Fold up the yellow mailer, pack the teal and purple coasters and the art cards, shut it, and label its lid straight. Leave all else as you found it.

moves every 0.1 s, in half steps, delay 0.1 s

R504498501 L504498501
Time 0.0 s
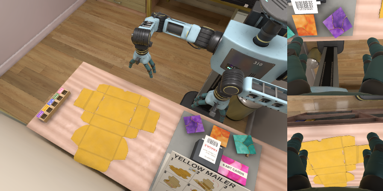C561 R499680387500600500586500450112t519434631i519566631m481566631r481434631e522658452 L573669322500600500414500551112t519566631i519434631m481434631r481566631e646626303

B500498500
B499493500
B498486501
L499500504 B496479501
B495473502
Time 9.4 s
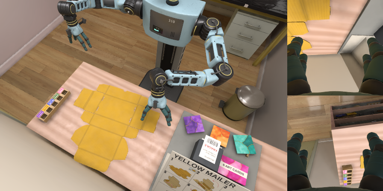C561 R401692441500599487582493444112t519434631i519566631m481566631r481434631e425668514 L516691319499585448595485474112t519566631i519434631m481434631r481566631e590659363

R509534401482500506500e486532443
R513528392481498510500e485526436
R517518385482496512500e485518432
R522510382481492516500e484508428
R525500380483490518500e483498430
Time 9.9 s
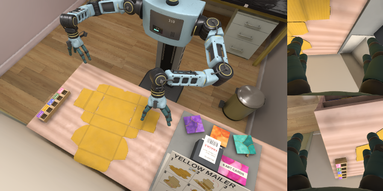C561 R402699421495597476583490445112t519434631i519566631m481566631r481434631e421672502 L516691319499585448595485474112t519566631i519434631m481434631r481566631e590659363

R526494385484490521500e484488428
R524486392485488525500e485478432
R521480402487488526500e486468434
R517474411489488528500e488462443
R514470423489490528500e491462448
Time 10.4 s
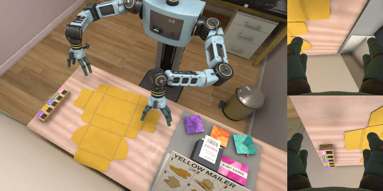C561 R406697398483593467588499452112t519434631i519566631m481566631r481434631e418668488 L516691319499585448595485474112t519566631i519434631m481434631r481566631e590659363

R509470434491492527500e493462455
R505472448492494525500e495464464
R503474457493494521500e497470472
R500478469494496517500e498472477
R502482478495496513500e499478481
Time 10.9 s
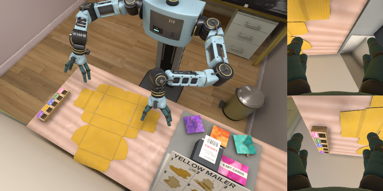C561 R406692386470587461589512456112t519434631i519566631m481566631r481434631e417661482 L516691319499585448595485474112t519566631i519434631m481434631r481566631e590659363

R501488488497498510500
R502492494
hold
hold
hold
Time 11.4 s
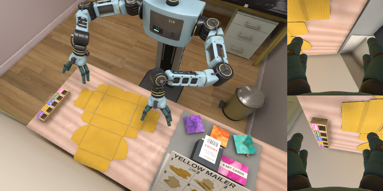C561 R406690384466585460589516457112t519434631i519566631m481566631r481434631e417659480 L516691319499585448595485474112t519566631i519434631m481434631r481566631e590659363

hold
hold
R503498503
R505498503
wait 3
R502498499t500501500i500499500m500499500r500501500 L502500501t500499500i500501500m500501500r500499500
R499502489t500512500i500488500m500488500r500512500 L499504498t500488500i500512500m500512500r500488500
R494508476 L498508493
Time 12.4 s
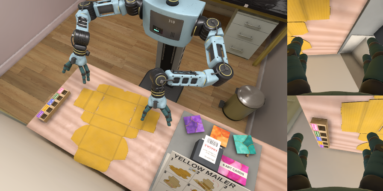C561 R406690383466585460589516457109t519438632i519563632m481563632r481437632e417660480 L516691319499585448595485474109t519562631i519437631m481437631r481563631e590659363

R488520451t500510499i500490499m500490499r500510499 L492520483t500495500i500504500m500504500r500496500
R480532427t500506501i500490502m500490502r500510502 L488530474t500493501i500513502m500513502r500487502
R475542405t500502500i500498500m500498500r500502500 L482546466t500498500i500503500m500503500r500497500
R472550392 L478556459t500492501i500512501m500512501r500488501
R471556387 L477566455t500482500i500526499m500526499r500474499
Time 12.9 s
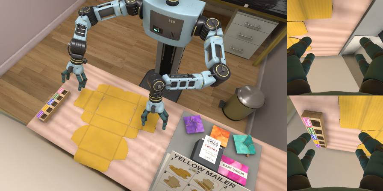C561 R402697369466585460589515457087t519448631i519551632m481551632r481449632e420662467 L513698314500586448595485474085t519551632i519450632m481450632r481550632e586662363

R473560390i500501499m500501499r500499499 L477570455t500497500i500504500m500504500r500496500
R473566398 L481572460t500507498i500490498m500490498r500510498
R476570409 L485572469
R482570435 L491558479
R492564461 L497546489
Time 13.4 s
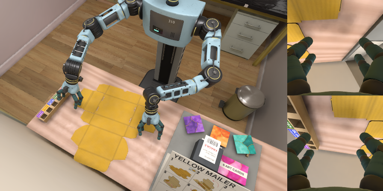C561 R396710349466585460589515457088t519448631i519552631m481552631r481448631e430666446 L508712306500586448595485474087t519552631i519449631m481449631r481551631e580666364

R497556487 L502538499e493508502
R503548503 L504538507e501508502
R511532519 L511528515e510512503
R521518532500502500500 L517516521500502500500e521508499
R532506545500504500500 L526504527500504500500e535508499
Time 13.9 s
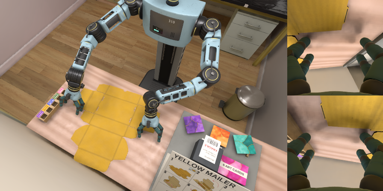C561 R397718349466585460589516457088t519448631i519552631m481552631r481448631e431669446 L509719307499585448595485474089t519552631i519447631m481448631r481552631e581668365

R541504556500506500500 L533502533500506500500e544506497
R546504561500506500500e467506557 L537502534500508500500
R549504564502506501500 L537502532500508500500
R551504565502508501500 L540502531501508498500
R555504566502508501500i500502500 L540502531501508498500t500501501i500501501
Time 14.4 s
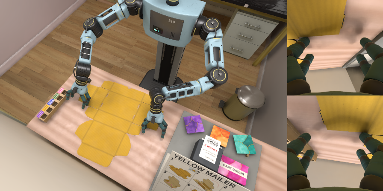C561 R405718360464584461587515453087t519448631i519551631m481552631r481448631e425670458 L515719313496585448594486469090t519552631i519446631m481448631r481552631e591669364

R556504564502508501500 L540502529501510498500
R554504563502508501500 L540502529501510498500
R551504559504508501500 L538502528501508498500
R546504553504508501500i500503500 L535502525501508498500
R539504547 L529504522i500502500
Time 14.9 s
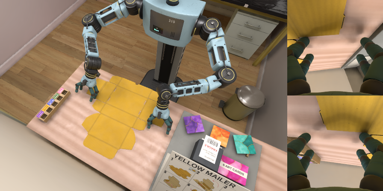C561 R415718371461584463584515447087t519448631i519551631m481552631r481448631e422671467 L523719318493585448592486464091t519553631i519446631m481448631r481552631e601669365

R532500537502504501500 L523500516501506498500
R521482524 L514482510
R516464510504498501500t500505500i500495500m500494500r500506500 L501462504i500502500
R544456513510476511500t500511500i500488500m500488500r500512500 L475462518507502498500
R585464524516450519500t500512500m500488500r500512500 L448474540515504498500i500499500
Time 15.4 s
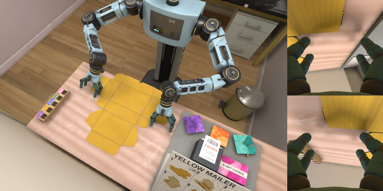C561 R421715376461585464584517449079t519453631i519548631m481547631r481452631e421670469 L524715320492586449591485462089t519553631i519448631m481448631r481553631e603668365

R617476536520430526500t500511500i500488500m500488500r500512500 L431490561521504497500i500499500
R630484542523420531500t500512500i500488500m500488500r500512500e496486499 L422498569523504498500
R634490547524418533500t500511500i500488500m500488500r500512500 L419502572523504498500
R636494550524416535500t500503500i500495500m500495500r500505500 L417502572523504498500
R635500552522416537500t500512497i500481496m500481496r500519496 L417502572523504498500
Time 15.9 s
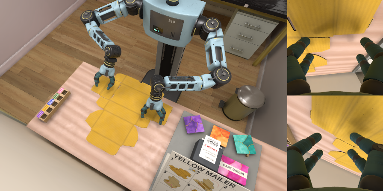C561 R445711383464583457592540499047t519469631i519532631m481531631r481469631e420668469 L509714333493592462590490457090t519553631i519447631m481448631r481553631e589669364

R635504553522416537500t500504499i500495499m500495499r500505499 L417502572523504498500e416498507
R634510557521418538500t500512497i500483496m500483496r500517496 L422508571521504497500
R631516561521420540500t500497501i500505501m500505501r500495501 L425514567519504499500
R625520561519422540500 L436526558516504500500
R615522559517428537500m500509502r500491502 L448536549512502501500
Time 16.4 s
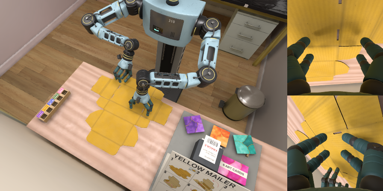C561 R471713394468580449564558551033t519475630i519524630m481523630r481477630e423669461 L494717347494597476589494454090t519553631i519447631m481448631r481553631e573669366

R593520549513442530500t500497501i500504501 L466540535508502500500
R567514536509458523500 L479536524
R538508520
L496518507500500500500
R505502503 Li500496500
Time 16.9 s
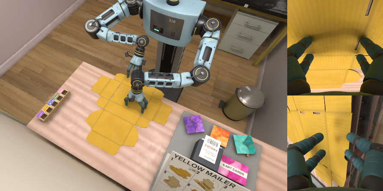C561 R484716400471578445537562569040t519472631i519528631m481528631r481472631e428671453 L489721351492598481589498454087t519553631i519451631m481448631r481553631e569672368

R501500502502498501500 Li500495500
R499500502 L501516504i500494500
Li500492500
hold
R497506503496500501500 Li500491500
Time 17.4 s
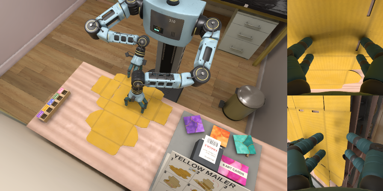C561 R485716400471579446536562570040t519472631i519528631m481528631r481472631e428671453 L489721351491598481589499454086t519553631i519451631m481448631r481553631e569672368

R494516507491500504500 L501516504i500490500
R495530511481500510500 Li500489500
R495540511474500514500 Li500489500
R493540502469500515500 L499518504i500488500
R490532489470500513500 Li500487499
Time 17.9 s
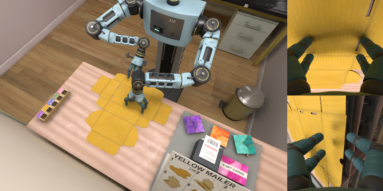C561 R484721401466569436532572561040t519472631i519528631m481528631r481472631e428675454 L489721351491598482589500454087t519553631i519451632m481448631r481553631e570672368

R486518476474500512500
R480504466481500510500 Li500486498
R481482468498500501500e493476496 Li500485498
R484460475514500493500
R485446480526500486500 Li500484497
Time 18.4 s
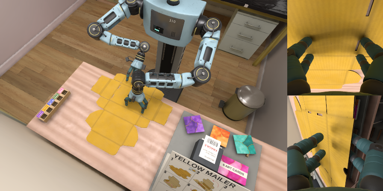C561 R481721396463562431529578555041t519472631i519529631m481529631r481472631e428673453 L489721351491598482589500454089t519553631i519449632m481448631r481553631e570672368

R483442477534500482500
R481444468536500480500
R479448460536500480500i500496500 Lt500497501i500504502m500504501r500496501
R479454453534500482500m500495500 Lt500493501i500514503m500510501r500490501
R476460448529500483500i500494499m500494500 Lt500491501i500518503m500513501r500487501
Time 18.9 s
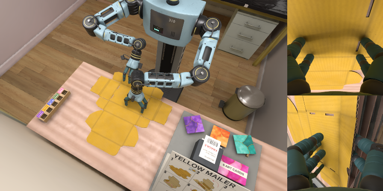C561 R477712390471580448537559571045t519472631i519533632m481533632r481472631e425665454 L489722351492598481589498454099t518554631i519439630m481451632r481549632e569672368

R475470446525500484500i500493499m500492499 Li500519503m500511501r500489501
R472480441520500487500i500492499m500491499 Li500517502m500504500r500496500
R472492441517500490500i500491499m500490499 Lt500494500i500515502m500501499r500498499
R472502441513500491500 Lt500496500i500513502m500498499r500502499
R473512445512500493500i500491498m500490498 Lt500497500i500512502m500497499r500504499
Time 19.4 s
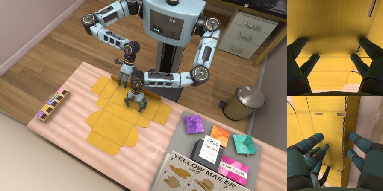C561 R472709380479590461542544579043t519472631i519530632m481531632r481472631e426662452 L488722351492598481589499454094t518551631i519440629m481460632r481540632e569672368

R477518453510500492500i500491498m500490498 Lt500498500i500511502m500496500r500505500
R483520463510500494500i500491498m500489498 Li500510502m500496500r500504500
R489518472507500496500m500489498 Lt500499500r500503500
Rm500490498 Li500509503m500497500
R495510488m500490498 Lr500502500
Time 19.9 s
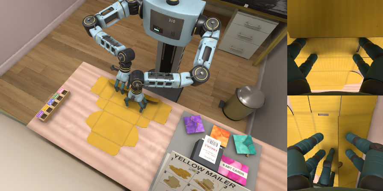C561 R469712374483593467543537582039t519472631i519527631m481529631r481472631e428662449 L488722351492598481589499454094t518551631i519440629m481455631r481545631e569672369

R496508491
Rt500505500i500493500m500490499r500505500 Li500508503
R499502496i500495501m500489500 Lm500499500r500501500
R501498502t500505500i500496501m500490500 Li500508502
R507492514t500505500i500495500m500494500r500504500
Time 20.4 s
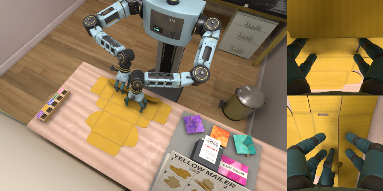C561 R469712374483593468543536583034t519476631i519526631m481529632r481477631e428662449 L488722351492598481589499454094t518550631i519440629m481453632r481547631e569672369

R514486526500500500500t500504500i500494500m500493499r500504500
R521484538502500499500t500503500i500494500m500492499 Lr500501500
R525486546505500497500t500501500i500498500m500495499r500500501 L504510501t500500501m500499500
R523498545510500494500t500504499i500495498m500493498r500504499 L504498501t500501501m500497500r500503500
R522510541512500493500t500501500i500498500m500496500r500501500 L506482502t500504500i500506502m500494500r500506500
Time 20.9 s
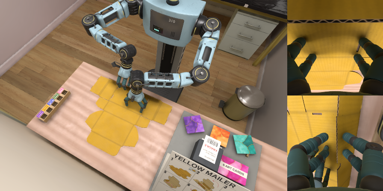C561 R472710381484594470543534583023t519481631i519520631m481522631r481480631e427662451 L488722351492598481589498454094t518550631i519440629m481453632r481548632e569672368

R521518538515500491500m500497500 L512468501t500505499i500504502m500492499r500508499
R523522539517500492500 L519456499498496499500t500501500i500510502m500505500r500495500
R520520534514500493500t500499500m500499500 L523452500508470510500t500499500i500514501m500511500r500489500
R516516527512500495500t500505500i500495500r500504500 L528454497517442523500t500499500
R510510517i500494500m500501500 L529458493525416531500i500511500m500511500r500489500
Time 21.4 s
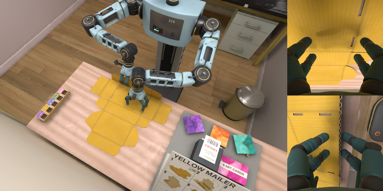C561 R476714388489597479545524586020t519482631i519518631m481518631r481482631e427664452 L491714351491598483594503465082t518553631i519455631m481457632r481543631e572670367

Rt500505500i500494500m500501500r500505500 L533462486532404535500i500511500m500511500r500489500e554512491
Rt500505500i500494500r500504500 L534466482537398532500i500511500m500511500r500489500e553516495
Rt500505500i500494500r500504500 L534468480541398531500i500511500m500506500r500494500e552518497
Rt500505500i500494500r500504500e501496498 L535470478544398528500i500505499m500505499r500495499
Rt500505500i500494499r500504500 L535470478549398525500i500505499m500504499r500496499
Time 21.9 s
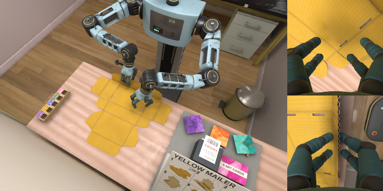C561 R477714389490597480545522586003t519491631i519510632m481519631r481488631e427664452 L497707348476597496591524535068t518553631i519469631m481468631r481532631e583674366

Rt500505500i500494499r500504500 L535470478552398522500t500488501i500515497m500516497r500484497
Rt500501500i500499499r500504500 L537472478555400518500t500495500i500503500m500502500r500498500
Rt500500499r500504500 L534474480558400515500t500489500
Rr500504500 L534476480561402512500t500490499
Rt500512495i500483493m500486495r500512494 L534480480564404508500t500489500
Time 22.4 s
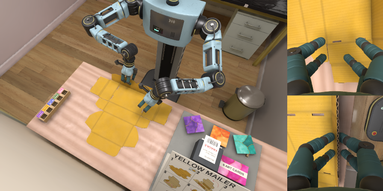C561 R477714389490597480545522586001t519492631i519510632m481519631r481493631e426663452 L503702344461592511542507590051t518541631i519473631m481473631r481527631e591678367

Rt500521489i500470482m500471486r500525484 L534484480567406505500t500488500
Rt500526483i500461470m500464477r500533473 L536486480570408502500t500493500i500511498m500511498r500489498
Rt500524484i500460469m500471481r500530476 L537486478575410499500t500484496i500526491m500527491r500473491
Ri500461470r500529478 L535486478578414495500t500496499i500503499m500503499r500497499
Ri500462471 L535484476578416493500t500501500i500489502m500490502r500510502e518502503
